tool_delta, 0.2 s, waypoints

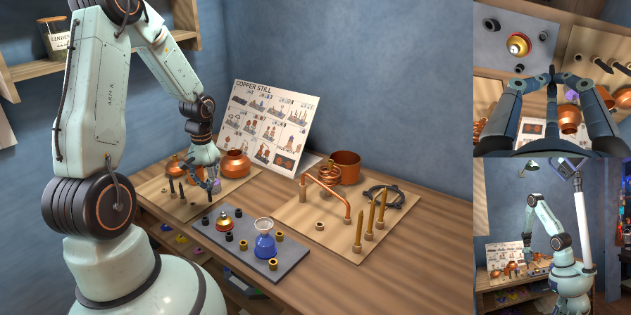R -133 574 866, -1 100 1, -45 -1 89, 7, tips 0 -10 146, 9 5 146, -11 6 146. Base. Camera 1472, -4 49 87, 100 8 0

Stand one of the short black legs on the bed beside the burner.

R469466496501500508493t500510495i487493492m512493493 B500500500
